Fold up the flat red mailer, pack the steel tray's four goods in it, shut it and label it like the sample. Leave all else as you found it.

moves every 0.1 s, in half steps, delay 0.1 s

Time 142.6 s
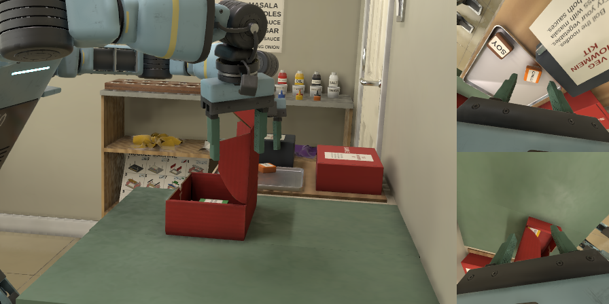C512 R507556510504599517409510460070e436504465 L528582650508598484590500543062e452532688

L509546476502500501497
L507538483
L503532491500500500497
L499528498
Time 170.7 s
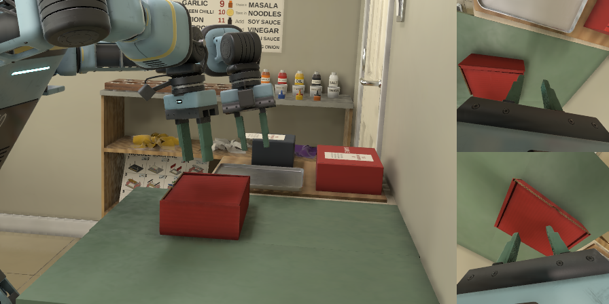C512 R490567548515598492443516581053e445499486 L518567586521595478596476489036e466525663

R532470495514572510492e503494516 L471482618509494474507
R532470495514572510500e505498515 L471482618511494474500
R530472495512568511500e504502513 L470484616510496472507
R518482497509542508500e505504509 L473486617508496472500
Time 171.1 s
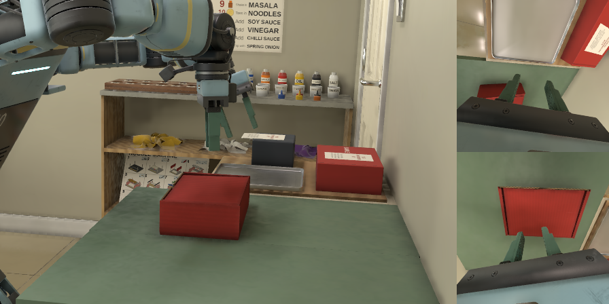C512 R497561547504600497493503600036e446499490 L512563612541590486590458491051e453523686

R506494498503514503500e501500504 L477490618505496475506
R500500500500502500500 L482498618503496476500
L486504617503498474506
L490512618501500475500
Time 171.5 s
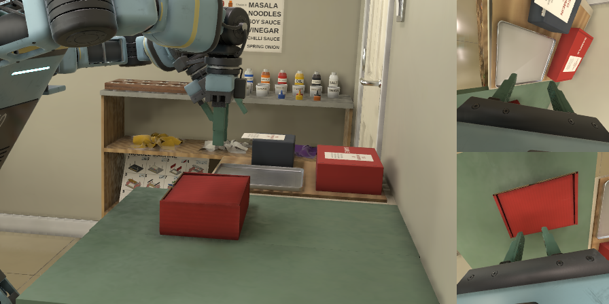C512 R499558546499600500512500599036e446499491 L506561637558581491580441491064e433525706

L492516617497500478505
L494520619497500478500
L494520619497500476505
L494520619497500476500e393498518
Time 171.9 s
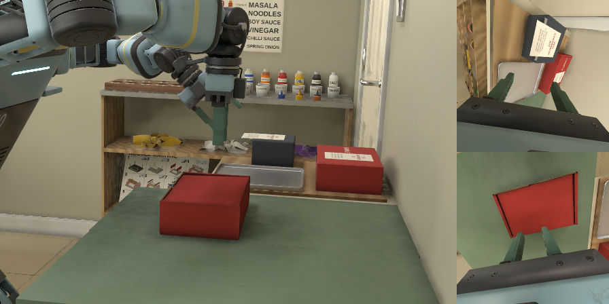C512 R499558546500600500512500599036e446499491 L504564662572569491568428491075e406527717

L494518611497498478500e407500511
L496510570498498486500
L499502525498500494500
hold
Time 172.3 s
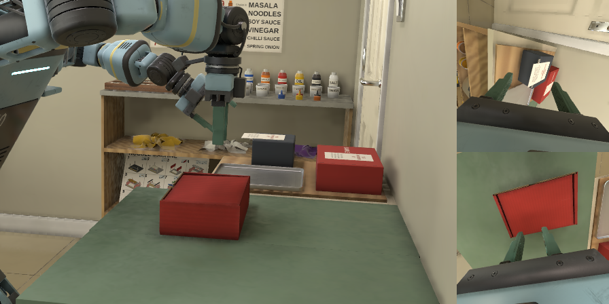C512 R499558546500600500512500599036e446499491 L502568684581557490557418493080e388526719

hold
R500500500
hold
L503504497500500494476
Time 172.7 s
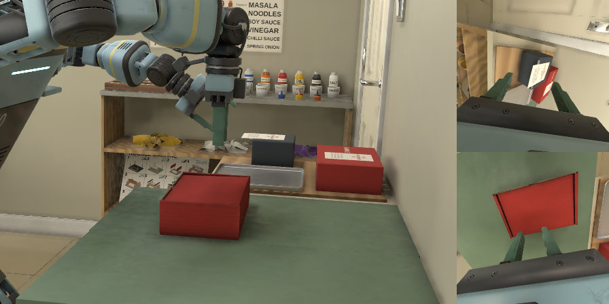C512 R499558546500600500512500599036e446499491 L502568684582557490557418493080e387526719

L506510494499500484500
L508516491497500476500
L508516491496500474500
Re500500500 L507516489496500474500e496532499
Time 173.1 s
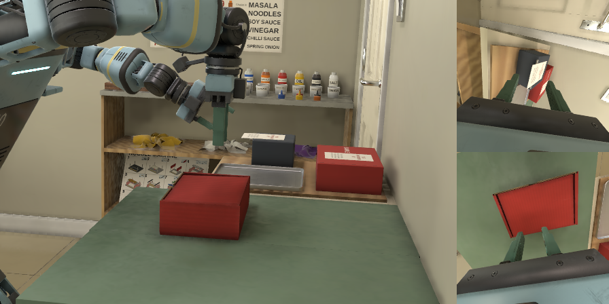C512 R499558546500600500512500599036e446499491 L504570683588546490546411494056e387528719

L507516489496500474479
L508514491497502476500
L508514493497502478500
L508514493497500478500
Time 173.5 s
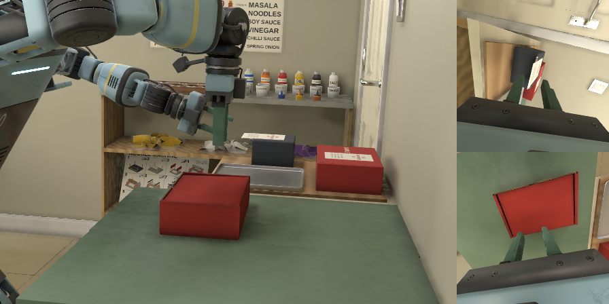C512 R499558546500600500512500599036e446499491 L505574681595529488529404496035e387535719

L508514491497500478500e511524497
L508516493498498480500e534490500
L512514490498500480495e555464502
L529510485497502482500e580456496
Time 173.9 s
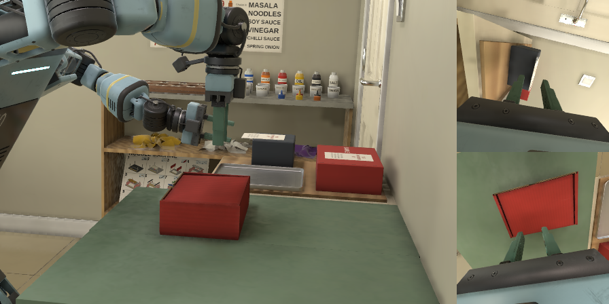C512 R499558546500600500512500599036e446499491 L507577679598514489513401498035e390539718

L545506484496502487496
L547502488498502492500
L533502492499500498474
L516500497
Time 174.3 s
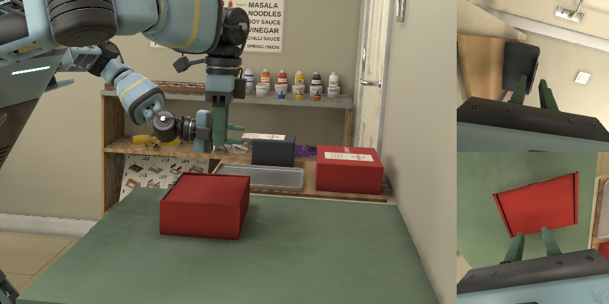C512 R499559546500600500512500599036e446499491 L516578676599505486505400499020e407530717

hold
hold
hold
hold
hold
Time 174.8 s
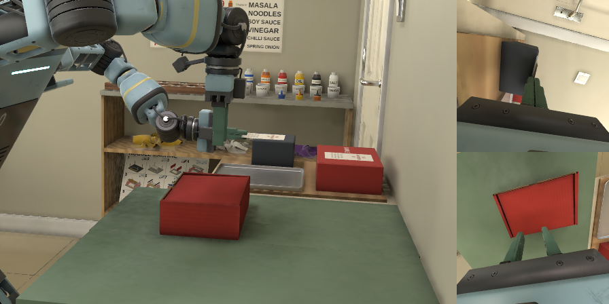C512 R499558546500600500512500599036e446499491 L517577676599504487504400500000e410529716

hold
L494502502
L486496502
L476486503
L470474505
Re498500501 L479460500e452508508
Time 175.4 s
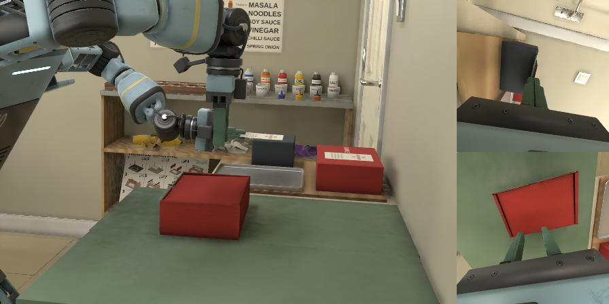C512 R499559546500600500512500599036e446499491 L515576676599505487505400499000e406531717

L489454491501502502500e465498509
L491458465502502506500e489494503
L490464434501500504500
L490480405500500506500
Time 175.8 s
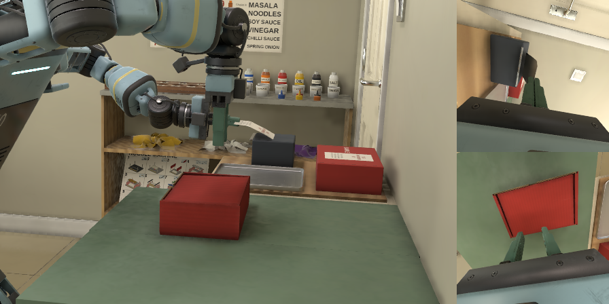C512 R499559546500600500512500599036e446499491 L511567674599507487507400499000e398531718

L489492388500500506500
L489498382502500506500
L487498381502500506500e606490464
L485498381500500506500e615486451
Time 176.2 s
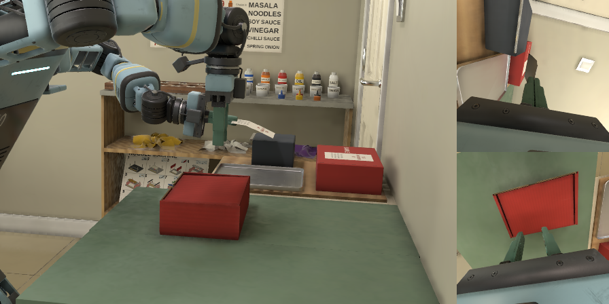C512 R499558546500600500512500599036e446499491 L509564651599511487511401498000e412530715

L485498381500500506500
L483500382502500506500
L480500381502500506500e616498408
L477500384501498504500e611500397
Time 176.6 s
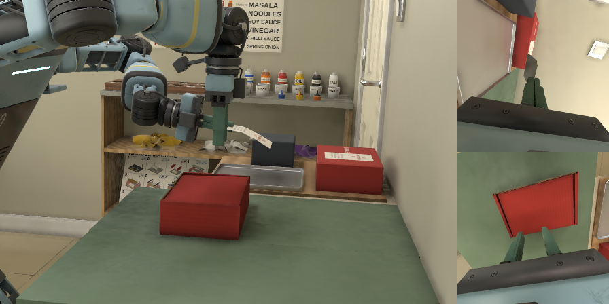C512 R499558546500600500512500599036e446499491 L506564626598516487516401498000e437528703

L475500382501500504500e599506386
L471504385499500504500e583516383
L469504386e572518373
L469504386501500502500e559522371
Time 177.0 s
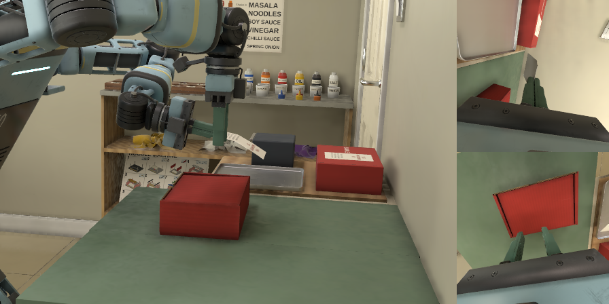C512 R499558546500600500512500599036e446499491 L501564601597519487519402497000e458529680

L469502390501500502500e544524378
L469504397e531522382
L470504401e519524385
L471504404e511520392
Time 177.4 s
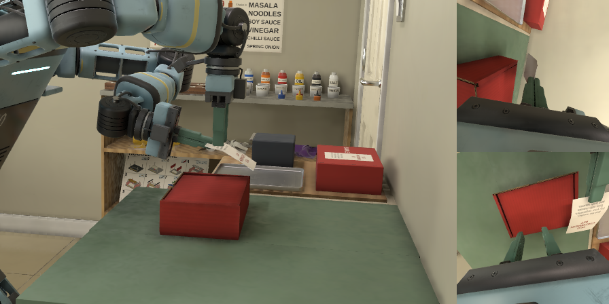C512 R499559546500600500512500599036e446499491 L495565577597520488520402497000e469534653

L470504407e505506392
L470504407e497504394
L471504413e490510407
L482504447
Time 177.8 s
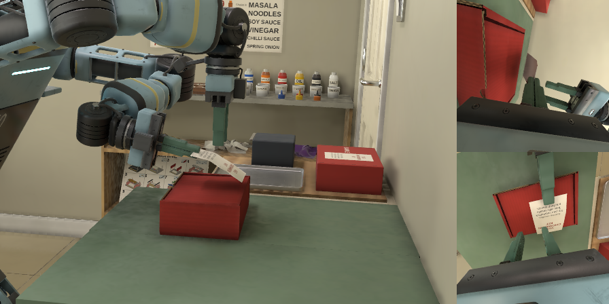C512 R499558546500600500512500599036e446499491 L489566557597520488520402498000e470537629

hold
L500500500
hold
L499502498
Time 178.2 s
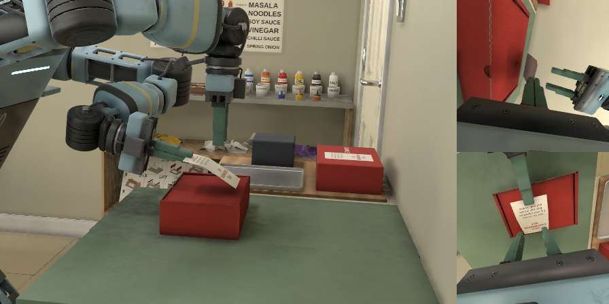C512 R499558546500600500512500599036e446499491 L487567550597520488520402498000e469538622

L499512496
L496526495
L494532495
R500504500 L493532498500498500500
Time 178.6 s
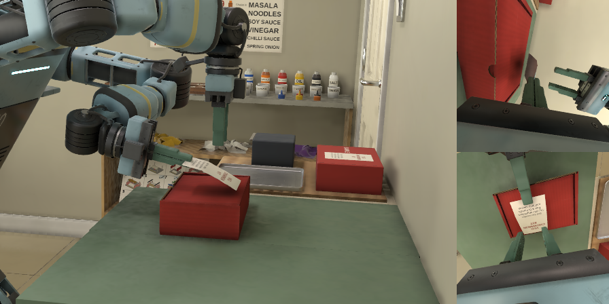C512 R499558546500600500512500599036e446499491 L486569549597520488520402497000e468540621

R502528501 L492530500
R505554503 L492528500
R507570502 L494526502
R507568502499500498500 L494524502
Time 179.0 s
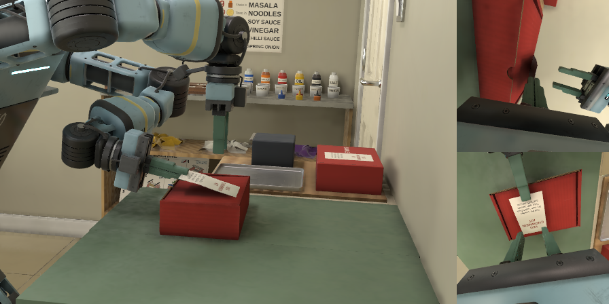C512 R500564546500600500512500599036e447502491 L484576549597520489520402498000e467545620

R505558503 L496514501
R502548501e505520503
R502536501e503512503 Le501492498
R500528500 L500500500
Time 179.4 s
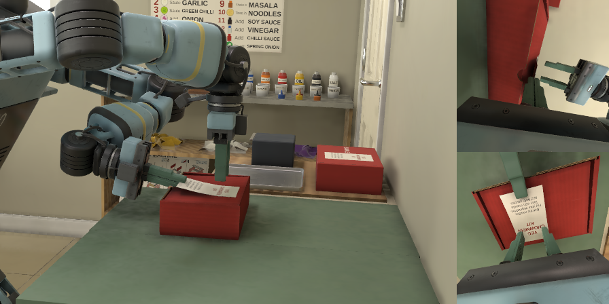C512 R501577547500600500512500599036e449509492 L484579549597520488520402498000e467547619

R500522500
R500522500
R500514500
hold
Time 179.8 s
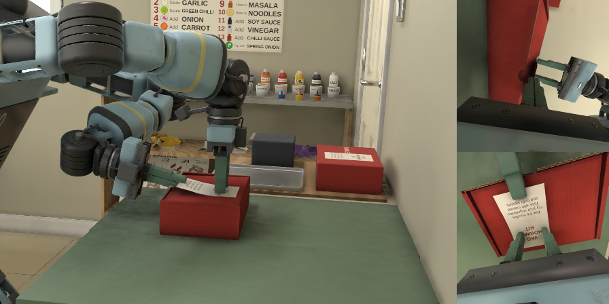C512 R501582547500600500512500599036e449511492 L484579549597520489520402498000e467546619

hold
L502498499500500500510
L502496499
L502496499
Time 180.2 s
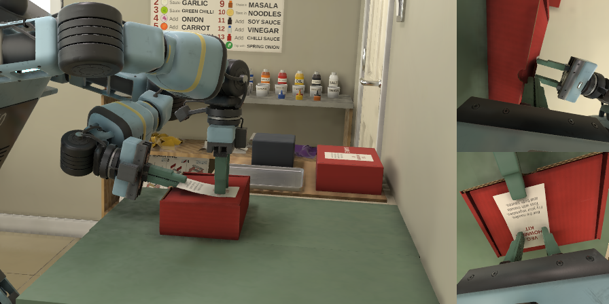C512 R501582547500600500512500599036e450511492 L484579549597520489520402498008e467546619

L502496499
L492496500
L479498498500502500500e492540509
L471496500e470614532
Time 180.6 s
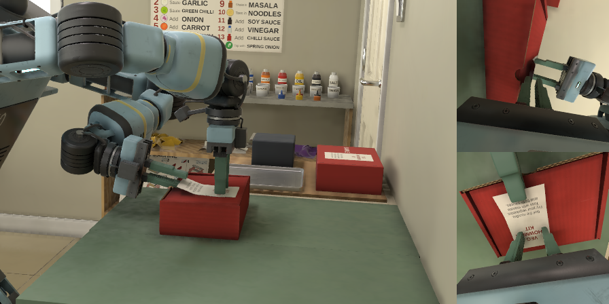C512 R501582547501600500512500599036e449511492 L484578549597520489520402498010e467545619

L475486520e450648555
R498506499 L477476542501498502503e445626559
R484492501 L493470565501502510500e456586574
R461478503 L510474583504506520506e468554593
